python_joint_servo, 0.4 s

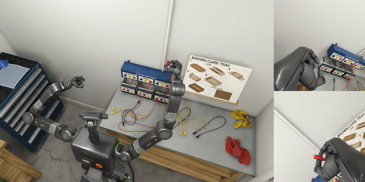R joints 152 41 -67 44 -90 80 -102, 507 -340 719, 57 80 -20, 81 -58 0, 1, tips 17 34 107, 19 56 107, 6 45 62, -10 43 56, -22 42 51. L joints 142 88 -92 123 -77 55 -93, 429 260 372, 31 -85 -42, -94 -34 0, 10, tips 17 -29 107, 18 -65 108, 6 -43 74, -10 -40 66, -21 -39 60. Torso joints 195. Base. Camera -362 -449 1602, 56 20 -81, 32 -95 -1
right.servo_j([2.658, 0.711, -1.170, 0.766, -1.576, 1.389, -1.779])
right.gripper.move(0.001)
right.move_thumb(0.017, 0.034, 0.107)
right.move_index(0.019, 0.056, 0.107)
right.move_middle(0.006, 0.045, 0.062)
right.move_ring(-0.010, 0.043, 0.056)
right.move_little(-0.022, 0.042, 0.051)
left.servo_j([2.480, 1.542, -1.602, 2.142, -1.352, 0.952, -1.623])
left.gripper.move(0.010)
left.move_thumb(0.017, -0.029, 0.107)
left.move_index(0.018, -0.065, 0.108)
left.move_middle(0.006, -0.043, 0.074)
left.move_ring(-0.010, -0.040, 0.066)
left.move_little(-0.021, -0.039, 0.060)
torso.move(0.195)
base.move(0.000, 0.000, 0.000)

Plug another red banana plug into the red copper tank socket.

right.servo_j([2.671, 0.689, -1.174, 0.661, -1.565, 1.441, -1.902])
right.gripper.move(0.000)
right.move_thumb(0.018, 0.042, 0.103)
right.move_index(0.020, 0.048, 0.102)
right.move_little(-0.021, 0.042, 0.051)
left.move_index(0.018, -0.064, 0.108)
left.move_middle(0.006, -0.044, 0.074)
left.move_ring(-0.010, -0.040, 0.065)
left.move_little(-0.021, -0.039, 0.059)
